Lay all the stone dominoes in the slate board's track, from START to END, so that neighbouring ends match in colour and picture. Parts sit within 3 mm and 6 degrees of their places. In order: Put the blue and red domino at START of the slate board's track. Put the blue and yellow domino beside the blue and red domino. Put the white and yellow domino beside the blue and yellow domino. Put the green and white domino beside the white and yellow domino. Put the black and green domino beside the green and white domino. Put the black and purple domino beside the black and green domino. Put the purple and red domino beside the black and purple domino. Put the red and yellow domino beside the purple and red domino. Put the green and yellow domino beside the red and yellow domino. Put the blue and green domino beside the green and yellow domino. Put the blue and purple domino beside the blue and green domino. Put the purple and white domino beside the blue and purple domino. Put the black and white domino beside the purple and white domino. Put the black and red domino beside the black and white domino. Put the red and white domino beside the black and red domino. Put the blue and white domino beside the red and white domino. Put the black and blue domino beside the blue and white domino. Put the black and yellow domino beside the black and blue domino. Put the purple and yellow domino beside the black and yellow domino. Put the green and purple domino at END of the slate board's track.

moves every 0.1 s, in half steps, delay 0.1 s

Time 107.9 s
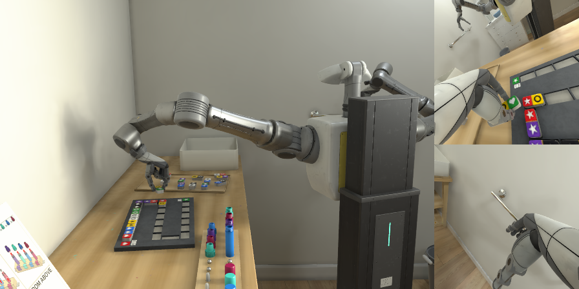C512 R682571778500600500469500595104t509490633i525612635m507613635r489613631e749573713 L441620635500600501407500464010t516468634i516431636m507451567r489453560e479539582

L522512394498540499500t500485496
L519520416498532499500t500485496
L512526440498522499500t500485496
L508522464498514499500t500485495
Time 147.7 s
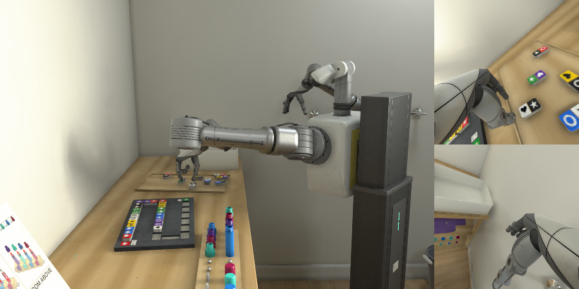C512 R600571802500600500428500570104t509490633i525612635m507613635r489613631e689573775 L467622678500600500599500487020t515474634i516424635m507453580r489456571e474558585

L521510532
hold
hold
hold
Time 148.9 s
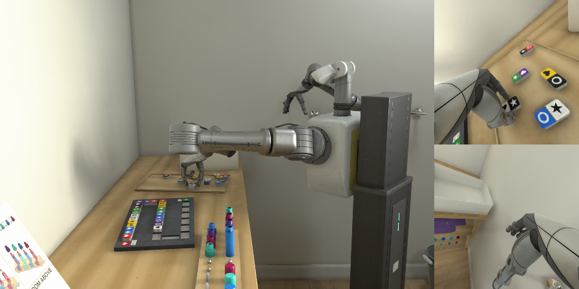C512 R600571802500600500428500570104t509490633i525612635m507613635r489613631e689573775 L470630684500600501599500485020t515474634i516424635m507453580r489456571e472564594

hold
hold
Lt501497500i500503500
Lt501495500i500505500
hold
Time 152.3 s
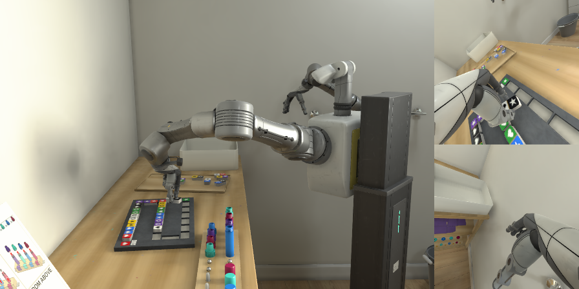C512 R600571802500600500428500570104t509490633i525612635m507613635r489613631e689573775 L457620606499600501466501406010t516468634i516431635m507452568r489454560e511541532

L483498380498580499500t500484495
L483500380496582498500t500484495
L482502377496582498500t500485495
L483504380496580498500t500485495
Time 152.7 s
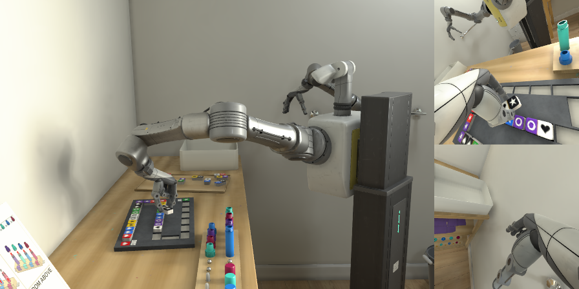C512 R600571801500600500428500570104t509490633i525612635m507613635r489613631e689573775 L454620581499600502421500439010t516467634i516431635m507452568r489454560e507543535

L484510391496570498500t500485495
L488516406496562500500t500484496
L490522431496546500500t500485496
L495526454496532500500t500484496
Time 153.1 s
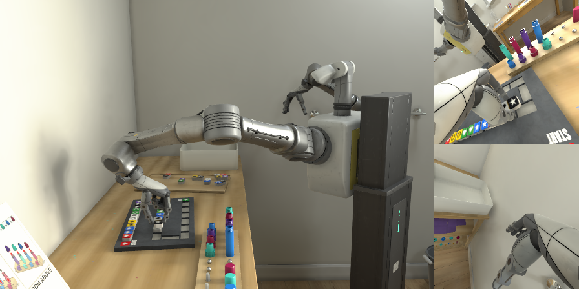C512 R599571801500600500428500570104t509490633i525612635m507613635r489613631e689573775 L450623560500600502402500482010t516468634i516431635m507452568r489454560e503544538

L498518475496518498500t500484495
Lt500484495
Lt500484495
L502498501499500502500t500485495
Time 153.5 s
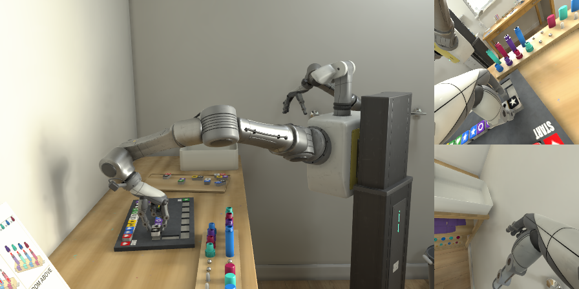C512 R599571801500600500428500570104t509490633i525612635m507613635r489613631e689573775 L449626555501600501400501493010t516467634i516431635m507452568r489454560e501545539

Lt500485495
Lt500485495
L503498499t500485496
Lt500485496
Lt500485496
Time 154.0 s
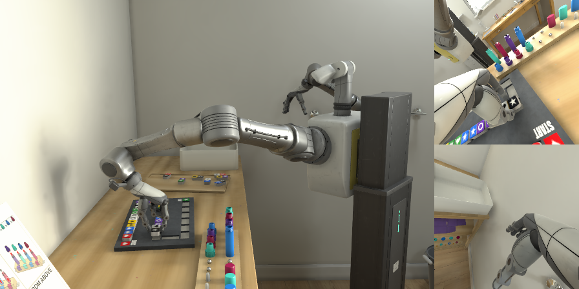C512 R599571801500600500428500570104t509490633i525612635m507613635r489613631e689573775 L449626555500600500400500493010t516468634i516431635m507452568r489454560e501545539

Lt500484495
Lt500484495
Lt500484495
Lt500484496
Lt500484496
L504498502t500484496
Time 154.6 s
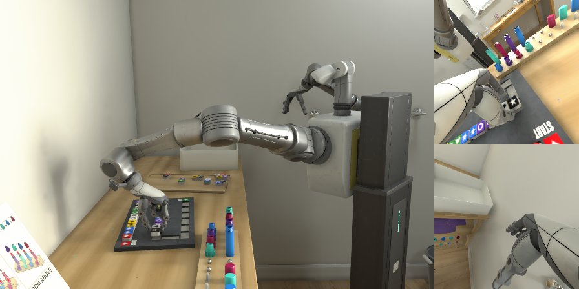C512 R599571801500600500428500570104t509490633i525612635m507613635r489613631e689573775 L449626555500600500400500493010t516468634i516431635m507452568r489454560e501545539

L505500504t500484495
L505502504500502500500t500484495
L504506502t500484495
L503508499t499485495
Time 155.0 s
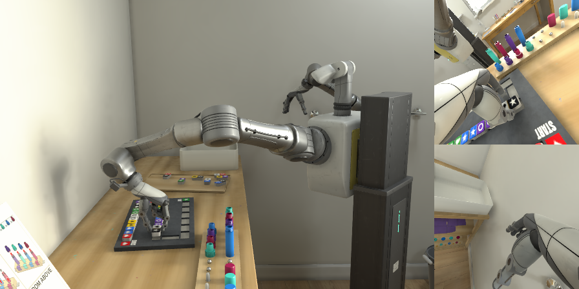C512 R599571801500600500428500570104t509490633i525612635m507613635r489613631e689573775 L450627556500600500400500494010t516468634i516431635m507452568r489454560e501545539

L501510498t499485495
L503508499t499484495
L503504499t499484495
L502502501t499484495
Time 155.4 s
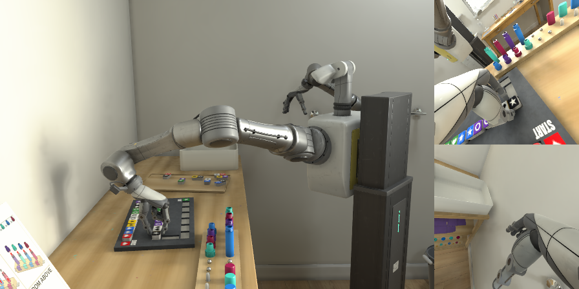C512 R599571801500600500428500570104t509490633i525612635m507613635r489613631e689573775 L450629556500600500400500494010t516468634i516431635m507452568r489454560e501546540

Lt499484495
Lt499484495
Lt499485496
Lt499485496
Lt499492498i501509498
Lt500499500i500501500
L503498499t500501500i500499500
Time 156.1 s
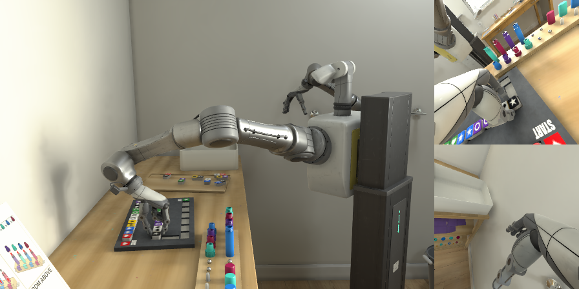C512 R599571801500600500428500570104t509490633i525612635m507613635r489613631e689573775 L450629556500600500400500494010t516468634i516431635m507452568r489454560e501546540

hold
Li500499500
Lt500501500
Lt499504500i500496500
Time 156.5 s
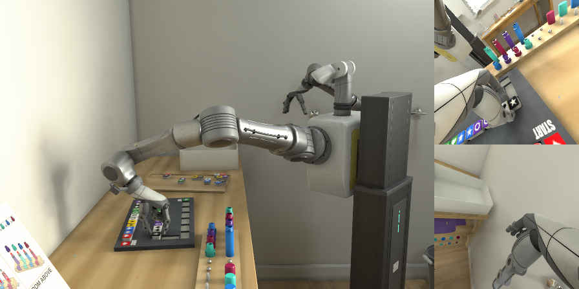C512 R599571801500600500428500570104t509490633i525612635m507613635r489613631e689573775 L450629556500600500400500494013t515469634i516429636m507452568r489454560e501546540

Lt499505500i500495500
hold
Lt500501500i500499500
hold
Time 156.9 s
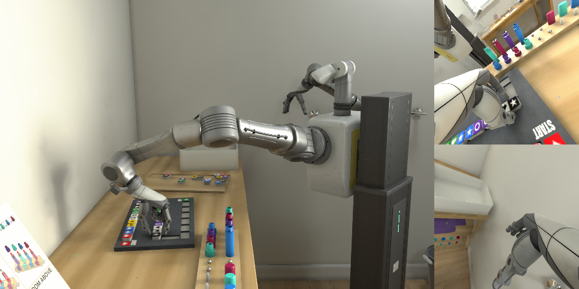C512 R599571801500600500428500570104t509490633i525612635m507613635r489613631e689573775 L450629556500600500400500494020t515474634i516424636m507452568r489454560e501546540

Li500501500
L502494501
L502490501
L503484499m500501504r500501503
L503476499i500499500m500501506r500502506
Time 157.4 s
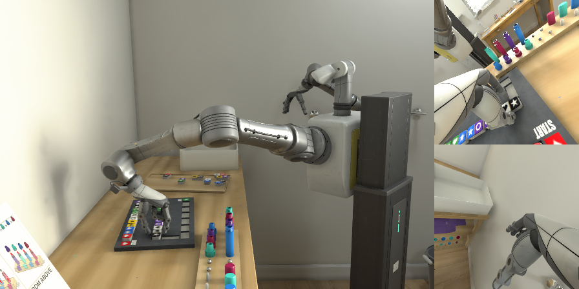C512 R599571801500600500428500570104t509490633i525612635m507613635r489613631e689573775 L450628556500600500400500494019t515474634i516425636m507452568r489454560e501546540

L502470510500494500500m500500506r500503507
L498466532500484500500m499500507r500501506
L497472560500470500500t500501500m499500506r500500505
L497482589500458500500m500501504r500500503
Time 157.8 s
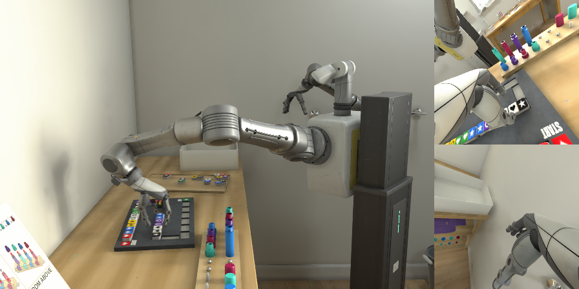C512 R600571801500600500428500570104t509490633i525612635m507613635r489613631e689573775 L449622560500600500401500486019t515474634i516424636m507453577r489456569e502545539

L496492608500448500500m500500502
L494496623500440500500
L493498629502436501500
L493498631502434501500m500500501
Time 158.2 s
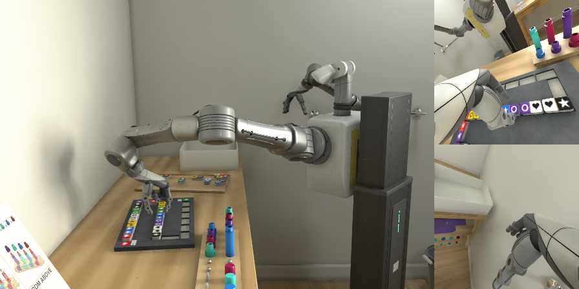C512 R599571801500600500428500570104t509490633i525612635m507613635r489613631e689573775 L448621583500600499413499450020t514475634i516424636m507453579r489457571e499545542

L494498634502434501500
L494498634504434502500e488494516
L494498632504434502500
L494496634504434502500
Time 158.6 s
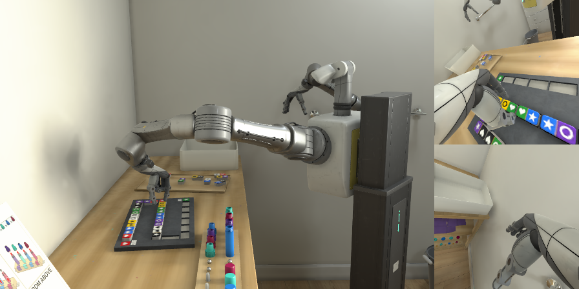C512 R599571801500600500428500570104t509490633i525612635m507613635r489613631e689573775 L446621610500600499445499416020t514474634i516424636m507453580r489457571e497545545

L494498632504434502500
L494498634503434503500
L494500632503436503500
L494500634503436503500
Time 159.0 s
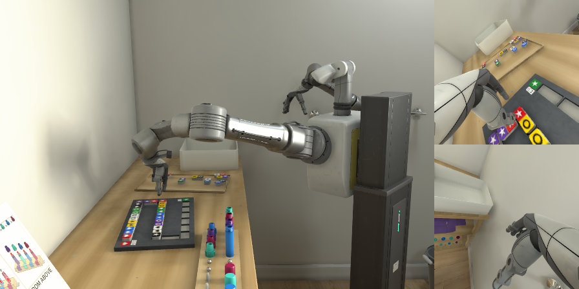C512 R600571801500600500428500570104t509490633i525612635m507613635r489613631e689573775 L444621637501600498488498401020t514475634i516424636m507453580r489457571e493545549

L494498634503434503500e463498562
L495496634504434502500
L497496635505436504500
L495498634503436503500
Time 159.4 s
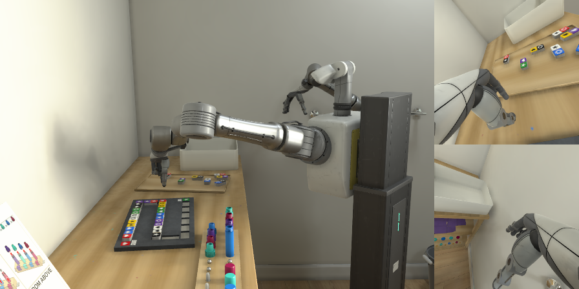C512 R600571802500600500428500570104t509490633i525612635m507613635r489613631e689573775 L442621665502600498534498406020t514475634i516424636m507453580r489457571e485545562

L494500634503436503500
L494500634503434503500
L494500634503434503500
L494500634501436503500
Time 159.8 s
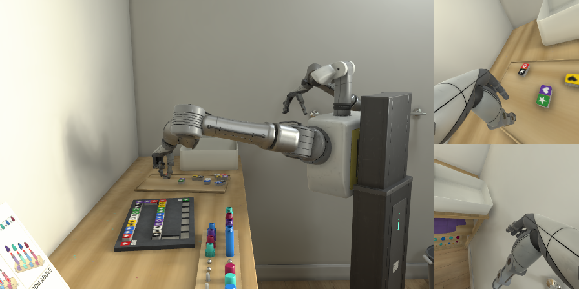C512 R600571802500600500428500570104t509490633i525612635m507613635r489613631e689573775 L440621692502600499573499431020t514475634i516424636m507453580r489457571e476549585

L494502627500440504500e494516667
L496506610500446504500
L497508587500456504500
L498512561501468503500
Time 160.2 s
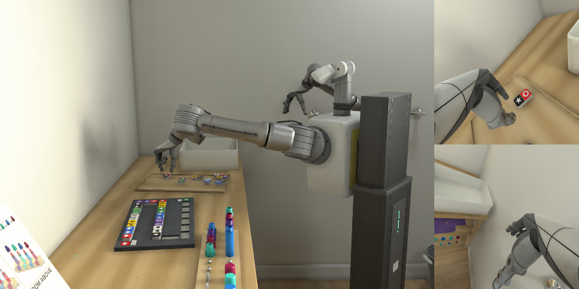C512 R600571802500600500428500570104t509490633i525612635m507613635r489613631e689573775 L439622717501600500594499466020t514475634i516424636m507453580r489457571e474552616

L499512537501480503500
L498506514
L499500502
L501498498500500500500
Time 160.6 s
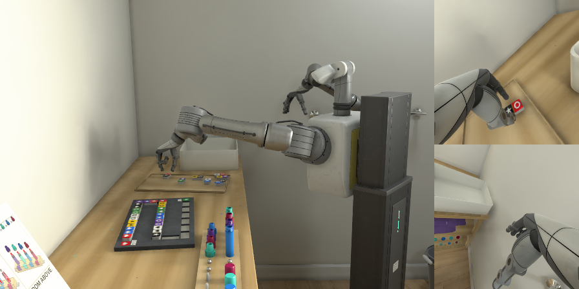C512 R600571802500600500428500570104t509490633i525612635m507613635r489613631e690573775 L438624724500600500597500477020t514475634i516424636m507453580r489457571e476555629

L501500498
hold
L499504497
L498514495
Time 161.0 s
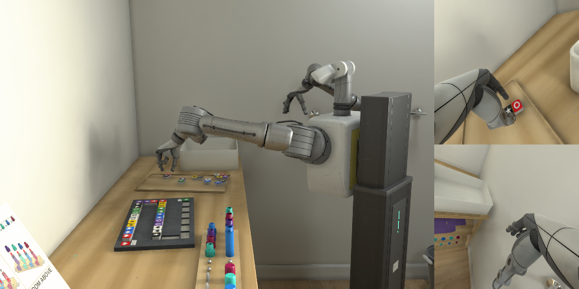C512 R600571802500600500428500570104t509490633i525612635m507613635r489613631e690573775 L438624724500600500597500477020t514475634i516424636m507453580r489457571e476555630

L498524495
L497526497
L499522497
L500518496
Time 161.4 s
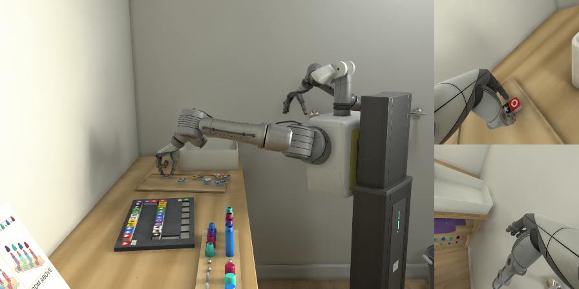C512 R600571802500600500428500570104t509490633i525612635m507613635r489613631e690573775 L438629724500600500597500477020t514475634i516424636m507453580r489457571e475558630

L502510496
L501502498
Le503496508
hold
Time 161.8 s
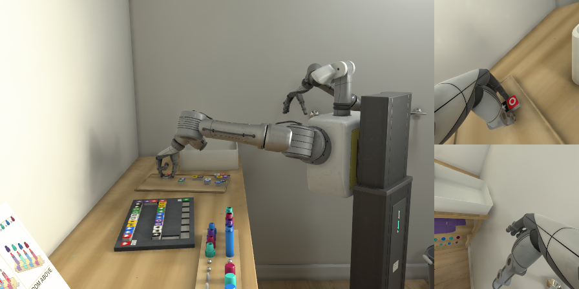C512 R600571802500600500428500570104t509490633i525612635m507613635r489613631e690573775 L438631724500600500597500477020t514475634i516424636m507453580r489457571e475559630

hold
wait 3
L498500495
hold
hold
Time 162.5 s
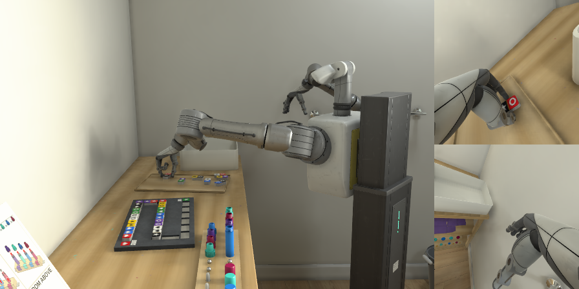C512 R600571802500600500428500570104t509490633i525612635m507613635r489613631e689573775 L438631723500600500597500477020t514475634i516424636m507453580r489457571e475558630

hold
Lt500497500i500504500
Lt501496500i500506500
L499498497t501496500i500506500
Lt500496500i500506500
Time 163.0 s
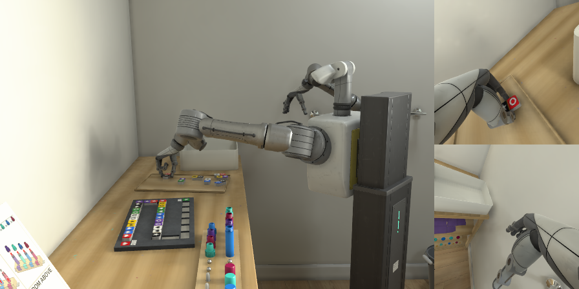C512 R600571802500600500428500570104t509490633i525612635m507613635r489613631e690573775 L438631723500600500597500477014t515471634i516428636m507453580r489457571e475558630

Li500506500
Lt500499500i500503499
Lt500493498i501508497m500500499r500500499
Lt501487496i502513495m500500496r500500497
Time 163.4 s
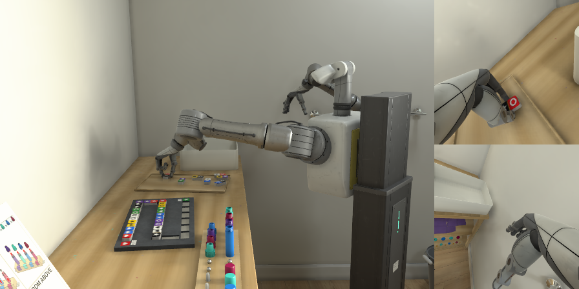C512 R600571802500600500428500570104t509490633i525612635m507613635r489613631e690573775 L437631723500600500597500477012t515471634i516431636m507453580r489457571e475558630

L501496498t501484495i502515495r500500497
L501490498t501484496m500500496r500500497
L501484498t501484496m500500497r500500497
L502478496t501485496m500500497r500500497
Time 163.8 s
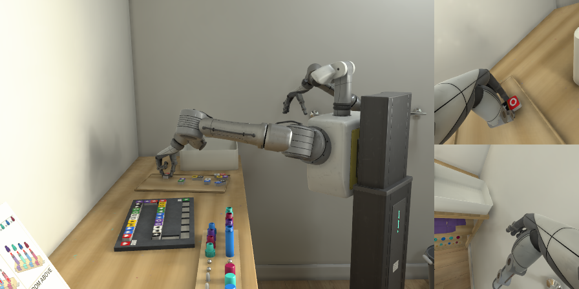C512 R600571802500600500428500570104t509490633i525612635m507613635r489613631e690573775 L437630723500600500597500477010t515469634i517433635m507453575r489457567e475558630

L502466486500502500500t501485496m500500497r500499497
L506452463500508500500t501485496m500500497r500499497
L508450435500514500500t501485496m500500497r500499497
L510466406500518500500t501485496m500500497e490470398
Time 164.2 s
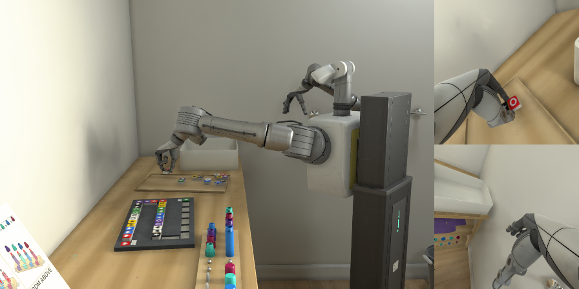C512 R600571802500600500428500570104t509490633i525612635m507613635r489613631e690573775 L438623719500600500597500474010t515469634i517433635m507453572r489456563e475554626

L513486385500524500500t501485496m500499497r500499498e492478378
L515496371500528500500t501485496e500486361
L518500365501528498500t501485496m500499499r500498499e510490353
L518500361499528497500t501484496e523490354
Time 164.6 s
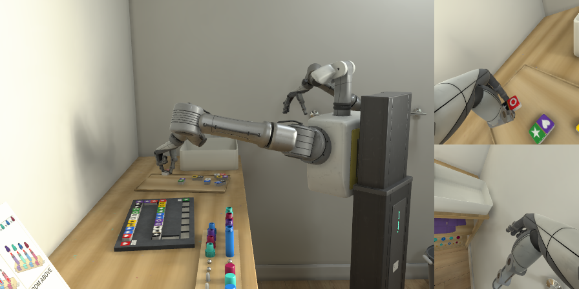C512 R600571802500600500428500570104t509490633i525612635m507613635r489613631e690573775 L441620696499600500591501458011t515469634i517433635m507452568r489454561e474549600

L520500362499530497500t501484496e536490356
L519502363499530497500t501485496e546490361
L519500363499530497500t501485496
L518500361499530497500t501485496
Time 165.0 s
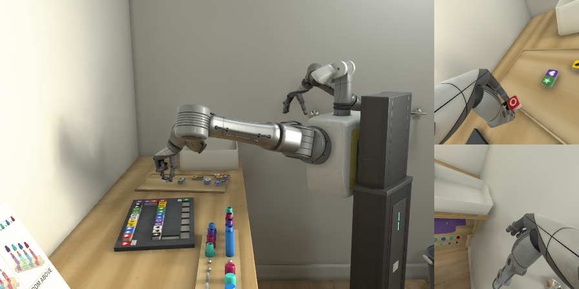C512 R600571802500600500428500570104t509490633i525612635m507613635r489613631e690573775 L445620668499600500580501440011t515469634i517433635m507452568r489453560e481547570

L519500363499528497500t501485496
L519500363500528500500t501485496
L519500363500530500500t501485496
L517500363499530497500t501485496
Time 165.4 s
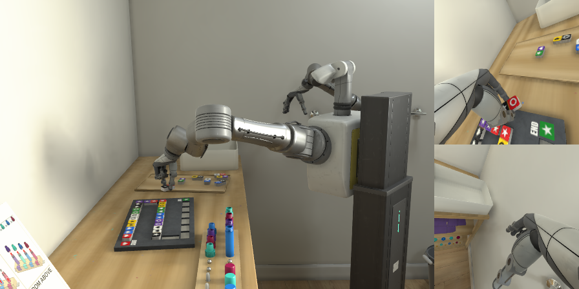C512 R600571801500600500428500570104t509490633i525612635m507613635r489613631e689573775 L448620644499600500568501427011t515469634i517433635m507452568r489453560e497545544

L517500363499528497500t501484496e593496422
L519500363498528499500t501484496e591504432
L519498363498530499500t501484496e587508441
L517498363498530499500t501485496e577514452
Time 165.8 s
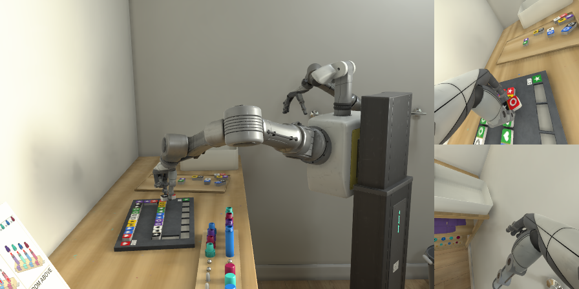C512 R600571801500600500428500570104t509490633i525612635m507613635r489613631e689573775 L452620612499600500549501413011t515469634i517433635m507452568r489453560e517544527

L518498365499530497500t501485496e570524457
L519498363499530497500t501484496e563532463
L519500363499530497500t501484496e556536469
L519502363498530499500t501484495
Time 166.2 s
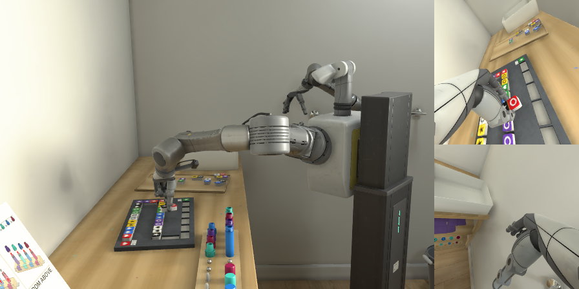C512 R600571801500600500428500570104t509490633i525612635m507613635r489613631e689573775 L456620585499600500530501405011t515469634i517433635m507452568r489453560e533549518

L517506371498528499500t501484495
L517512387499524497500t501484495
L513520409499520497500t501485496
L509526433498514499500t500485496
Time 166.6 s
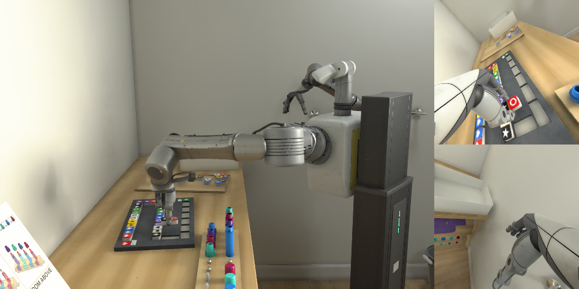C512 R600571801500600500428500570104t509490633i525612635m507613635r489613631e689573775 L459622560499600501512501401011t515469634i516433635m507452568r489453560e541555513

L506524459498510499500t500485496
L505512480t500485496
Lt500484496
Lt500484496
